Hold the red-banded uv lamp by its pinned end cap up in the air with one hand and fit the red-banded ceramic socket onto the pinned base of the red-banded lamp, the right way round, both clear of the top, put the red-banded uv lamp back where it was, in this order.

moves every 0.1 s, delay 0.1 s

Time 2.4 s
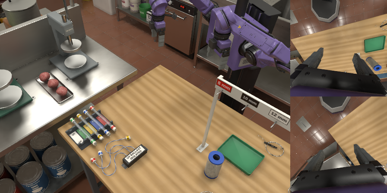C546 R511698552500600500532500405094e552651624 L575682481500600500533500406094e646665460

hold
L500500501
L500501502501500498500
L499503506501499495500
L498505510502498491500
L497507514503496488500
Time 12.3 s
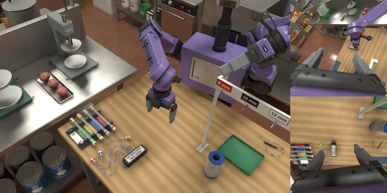C546 R509698415500600500582500443094e500651498 L550617388419558494534555576094e606635458

hold
B501500500
hold
hold
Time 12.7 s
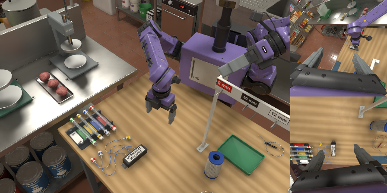C546 R509698414500600500582500443094e499651497 L550617387419558494534555576094e605635457

hold
hold
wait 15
B500500499
B500500493
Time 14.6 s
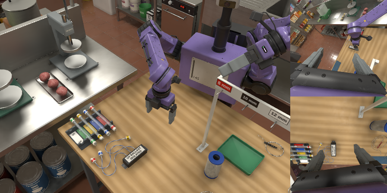C546 R509698414500600500582500443094e499651497 L549617388419558495534555576094e605635457

B500500483
B500500470
R498500501 L498500501 B500500459
L497500502 B500500449
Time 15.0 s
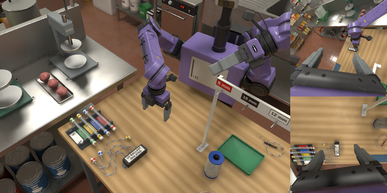C546 R501698421500600500577500437094e498651504 L540617391418558501540555573094e600635457

R498500502 B500500440
B500500433
L499499501 B500500427
B500500423
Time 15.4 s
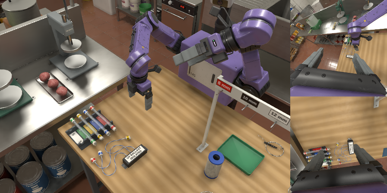C546 R483698440500600500564500423094e497651523 L516617404420558516553555564094e588635456

B500500420
L500500501 B500500420
B500500421
B500500425
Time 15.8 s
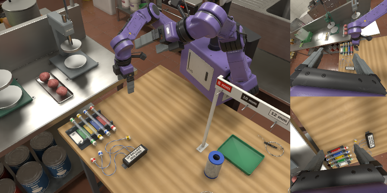C546 R468698468500600500544500410094e500651545 L491617425426558535567555550094e573635459

B500500429
B500500436
B500500444
L501500499 B500500454
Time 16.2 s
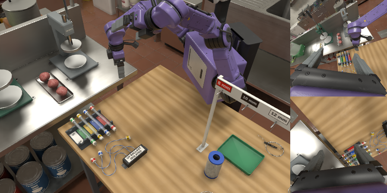C546 R461698493500600500526500403094e507651562 L474617446434558548575555536094e562635463

L501500498 B500500464
B500500476
R501500498 B500500488
L501500497
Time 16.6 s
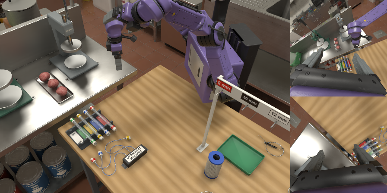C546 R459698503500600500518500402094e511651569 L469617455438558553578555530094e558635465

hold
hold
hold
hold
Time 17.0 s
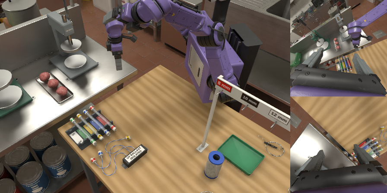C546 R459698503500600500518500402094e511651568 L469617454438558553578555530094e558635465

R498506493498514499495 L489512492500498498495
R496513485496529498490 L479524483501496495490
R495519478495540498500 L470535476501494493500
R493521476495543497495 L466538474502493492495
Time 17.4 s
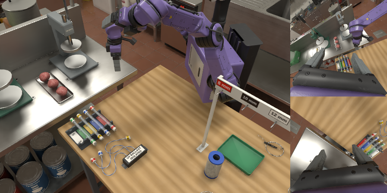C546 R458701499501600496493497400084e509653567 L464623450439560551579552533084e554636463

R494521476495544497500 L468540474501493492500
R495519477494544496495 L471539475501493493495e474514491
R496518477494544496500 L473540476500493493500
R497519476494544494495 L473542476500493493495
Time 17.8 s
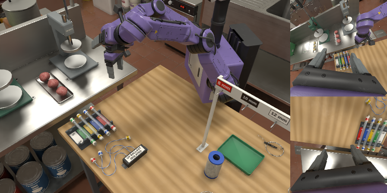C546 R456708491502599490445493417074e506658563 L454636442441565548580544540074e546641460

R496519476494544494500e496509490 L474544476499493492500
R496519476494544493495 L475544475499493492496
R497518476494543492500 L477545476499493492500
R498518476494543491495 L479545476499493493495
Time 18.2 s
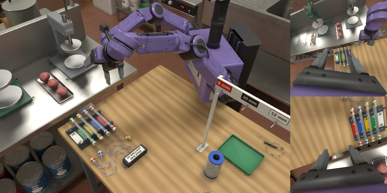C546 R455714483503598482411495455064e505661559 L445651434444571543581537546065e539646456

R498517476494543490500 L481547477499494493500e479519493
R499518476494543489496 L482547477499494493495
R499517477494543489500 L483548477498494492500
R499517477495542488495 L485549477498494492495
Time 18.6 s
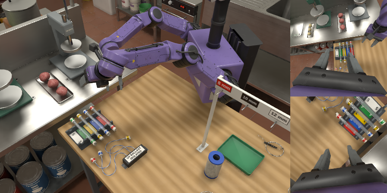C546 R455720475504597474400505503055e503665556 L439667426447576538580530551055e532652452

R500516477495542487500 L487549478497494492500
R500516477495542486495e499510489 L489550478497494493496
R500515477494542485500e499509490 L490550478497495493500
R500515477494542485496e498509490 L491551478497495493495
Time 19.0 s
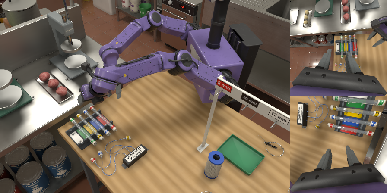C546 R455726467505594467415522548045e502669552 L435684418452582532579525556046e527659449

R500515477494541484500e498510491 L493551478497495492500
R501515478495540483495e498510491 L495551479497495492495
R501514478495540481500e500510490 L497552479497495492500
R501514478495540481496e500510491 L498552480496496493496
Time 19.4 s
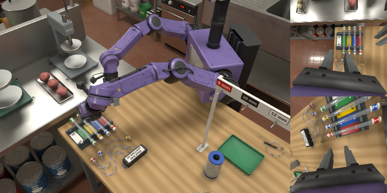C546 R455731458506590458458541581032e502672549 L432703410459587527578519560032e522667446

R502513478495540480500e498512493 L500552480496496492500
R501513478495540480500e497514494 L501552480496496492500
R502512478495539479500e497515495 L503552480496496492500
R502513479495538478500e496517496 L505552480496496492500
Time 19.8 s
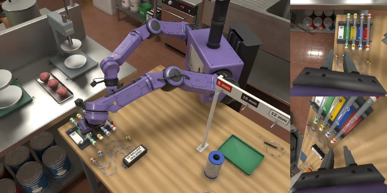C546 R455735452505587451502549587032e501677546 L433719404465591522577515562032e519675443

R502512479494538477500e496516496 L507552481495497492500
R502512480495537477500e497517497 L507550482495497493500
R502510483495532480500e497514497 L507544484496497493500
R502507486496526484500e498510498 L506536487497498495500
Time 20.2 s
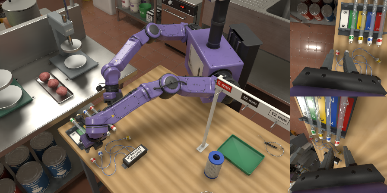C546 R456739445505583444550546573032e500682545 L435736398473595516576511564032e516683441

R501505491497518489500 L504524491498499496500
R501503495499511494500 L502514495498499498500
R500501498499505497500 L501506498
R500500499
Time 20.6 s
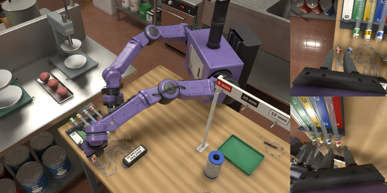C546 R456741443504581441565542563032e500684544 L436742396476596514575510565032e516687439

hold
R500500500500500500500
hold
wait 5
R498508497501500499496 L499509500501501499497
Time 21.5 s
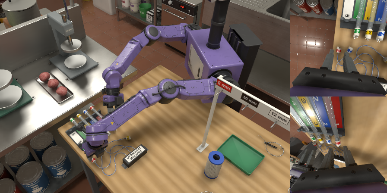C546 R456741443504581441566542562032e500684544 L436743396476596513575510565032e516687439

R496516494502501498500 L499518500502501498500
R494522492 L499525499502501498500
R494522492 L498526499
R495518494 L498522500
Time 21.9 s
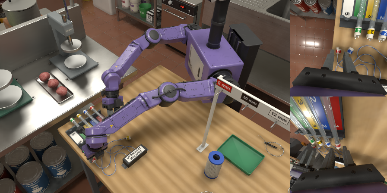C546 R455746441505582442567540563028e501690539 L435748396478596515576507564029e516692436

R496514497500500500500 L499516501
R497509498 L500510500500500500500
hold
R499502499 L500503499
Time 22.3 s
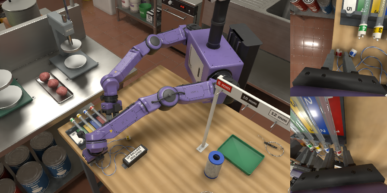C546 R453750440505582443567540563028e502695536 L435754396478596515576507564029e516694435

hold
hold
R500500500500500500472 L500501500500500500471
hold
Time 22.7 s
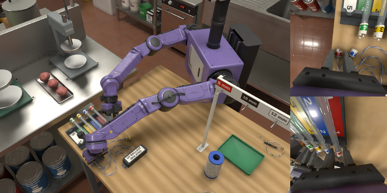C546 R453751439505582443567540563026e502695536 L435754395478596515576507564029e516694434

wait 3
R500500500
hold
hold
R500488500 L501489501
R500477500 L502478503501500500500e500489506
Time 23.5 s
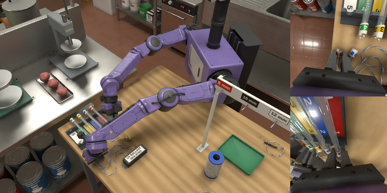C546 R453751439505582443567540563018e502694536 L435754395478596515576507564019e516694435

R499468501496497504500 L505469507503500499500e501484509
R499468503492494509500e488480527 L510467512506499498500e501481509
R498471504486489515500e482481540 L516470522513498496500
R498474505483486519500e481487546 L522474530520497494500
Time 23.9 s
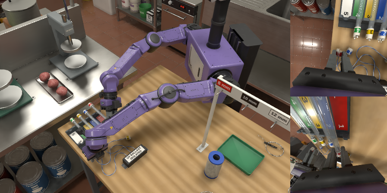C546 R453741440503579439562547563018e499688543 L437745398479596519576503565019e516688438

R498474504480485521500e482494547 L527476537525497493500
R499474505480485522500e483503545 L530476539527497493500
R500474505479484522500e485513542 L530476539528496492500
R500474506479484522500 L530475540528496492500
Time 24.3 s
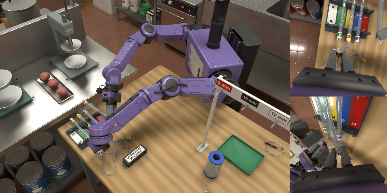C546 R452733441497564423537572559018e494687558 L446736409484589544572481566019e518678440

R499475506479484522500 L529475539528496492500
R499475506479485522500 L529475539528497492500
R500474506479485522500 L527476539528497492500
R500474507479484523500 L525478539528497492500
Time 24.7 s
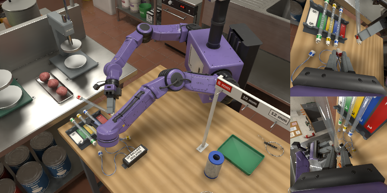C546 R452724443499543410506590543018e490697568 L455728422488572568566455559019e522669440

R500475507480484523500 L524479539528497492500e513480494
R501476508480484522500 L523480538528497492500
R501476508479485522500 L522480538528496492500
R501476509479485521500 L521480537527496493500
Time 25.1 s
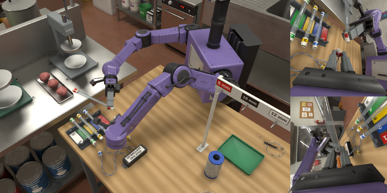C546 R452716445508522403475595520018e491710571 L463722435490548587559433544019e527662438

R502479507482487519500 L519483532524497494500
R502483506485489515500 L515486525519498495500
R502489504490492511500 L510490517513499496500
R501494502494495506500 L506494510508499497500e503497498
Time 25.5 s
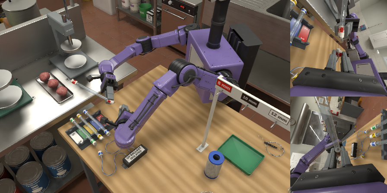C546 R453709448519505402455589496018e492716568 L469716445489525596553420527019e531657435

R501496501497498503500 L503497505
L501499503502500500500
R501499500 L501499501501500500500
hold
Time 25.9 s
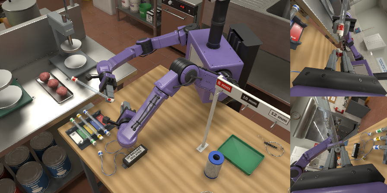C546 R453708448522502402451587491018e492717568 L470715447489520597551417523019e531657435

hold
L500500500
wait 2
L493499500497503499500
L487497499494505498500
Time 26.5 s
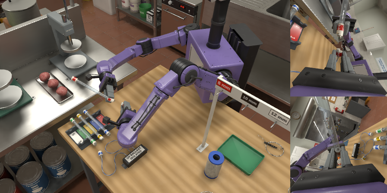C546 R453708448522502402451587491018e492717567 L470715447489520597551417523019e531657435

L483496499493506498500
L483496500493505498500
L486496501
L489495501e499505494
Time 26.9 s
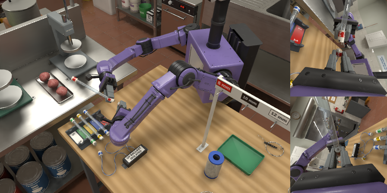C546 R453708448522503402451587491018e492717568 L464714447496527596551418526019e529660434

L492495502
L493496502
L493496502
L493496503
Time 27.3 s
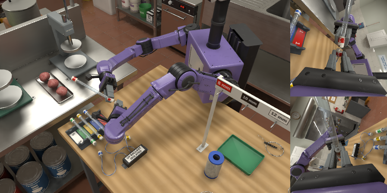C546 R453708448522503402451587491018e492717568 L462713447497529596551418526019e529661433

L494497502
hold
L498498501
hold
